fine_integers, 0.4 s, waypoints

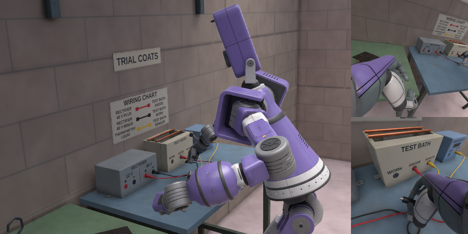R 452 -322 62, 35 30 -89, 44 -89 -13, 0, tips 17 36 106, 19 58 107, 6 45 63, -10 44 56. L 247 394 178, -12 -70 -71, -99 17 0, 13, tips 18 -27 106, 18 -66 108, 6 -44 74, -10 -40 66. Base. Camera -218 1538 784, 36 -91 -23, -93 -35 -5
45165,-32168,6154,-27842,-5982,-6113,36,1653,3636,10560,1937,5820,10741,614,4524,6263,-1013,4381,5567,24650,39392,17843,15846,-18822,6522,1280,1755,-2735,10648,1755,-6648,10813,588,-4381,7413,-978,-4050,6592,0,0,0

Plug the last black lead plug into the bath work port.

47433,-33984,5244,-29275,543,-5795,0,2022,5521,9374,2156,4125,9703,616,4522,6272,-1011,4379,5575,24652,39404,17830,15844,-18818,6521,1284,1687,-2754,10581,1751,-6639,10811,582,-4383,7406,-983,-4089,6558,-8,-4,0
